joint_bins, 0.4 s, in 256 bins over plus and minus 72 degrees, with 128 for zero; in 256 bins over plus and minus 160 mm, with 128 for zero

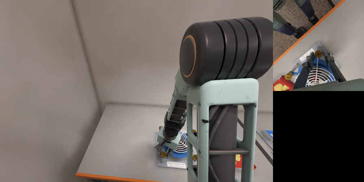R joints -18 22 -15 141 16 19 13, 331 22 918, 0 0 -100, 40 92 -1, 35. Torso joints 422. Base. Camera 7 144 1574, 81 9 -59, 11 -99 0

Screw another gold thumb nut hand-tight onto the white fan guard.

148 127 150 128 101 127 63 65 128 128 128 128
